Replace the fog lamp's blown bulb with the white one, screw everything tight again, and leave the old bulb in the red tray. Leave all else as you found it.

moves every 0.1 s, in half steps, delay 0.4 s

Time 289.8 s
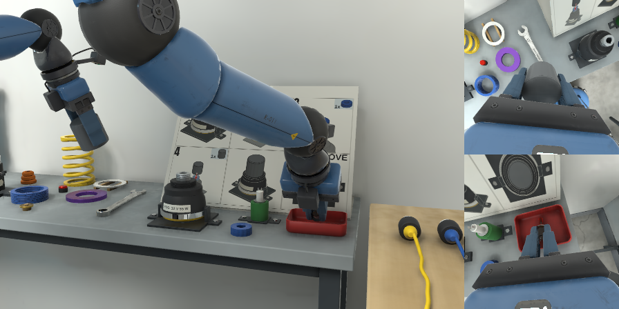C510 R539564452523574563594500466013e474485365 L428532479527591532561509422059e360490401

hold
hold
hold
R498488498
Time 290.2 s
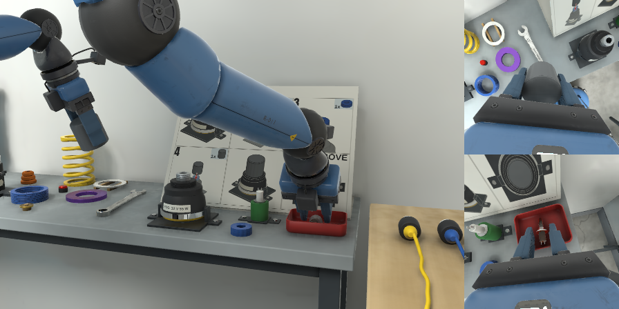C510 R539565452523574563594500465032e475485365 L428532479527591532561509422059e360490401

R496474494500498500500
R495456490498494496500
R491446491495488490500
R482452497486468477500
R477464506477448462500
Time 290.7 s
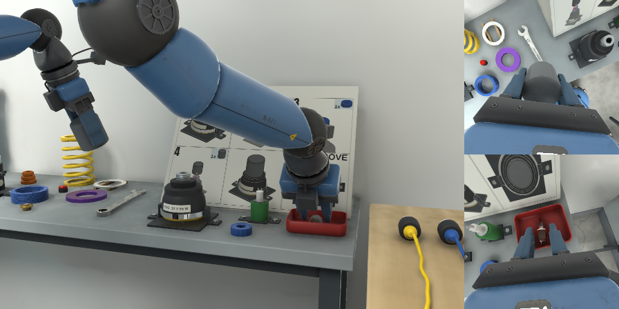C510 R539563451523574563594499466032e473486363 L428532479527591532561509422059e360490401

R473478516470430450500
R470488522464418441503
R470490524464412441500
R470490524464410443500
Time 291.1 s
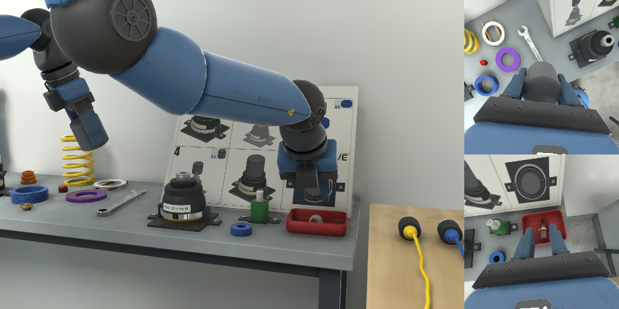C510 R537554450523576561597489478032e469488360 L428532479527591532561509422059e360490401

R468492524466408445500
R468492522466406449500
R468490522465406451500
R468490522465404453500
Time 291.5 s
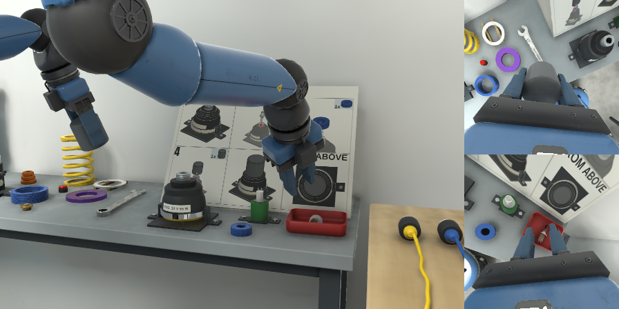C510 R531550454521581554578453541035e468487362 L428532479527591532561509422059e360490401

R468490522465402455500
R470490524467400459503
R470494522469404464500
R472494520472410468500
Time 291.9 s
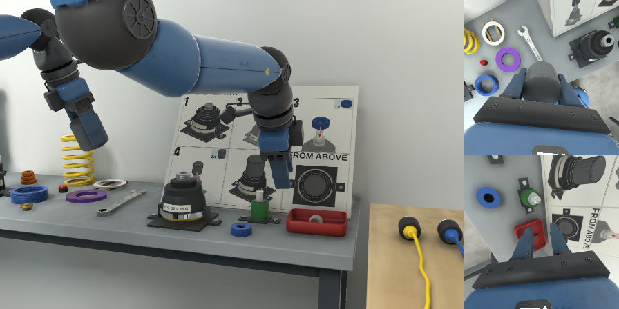C510 R524548459519587546509452587035e468486366 L428532479527591532561509422059e360490401

R477502514480430476500
R485510509487454485500
R494512504493476491500
R498508502
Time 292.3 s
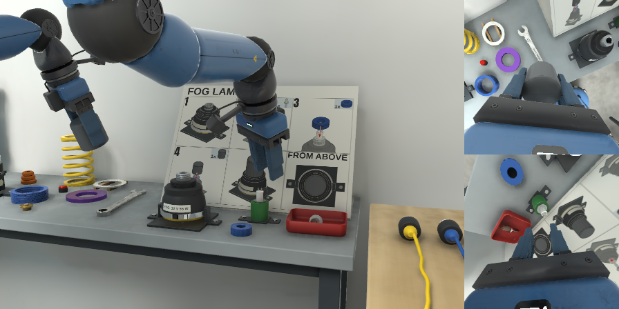C510 R517546464517592536435483574035e469484373 L428532479527591532561509422059e360490401

R500506500
hold
hold
hold
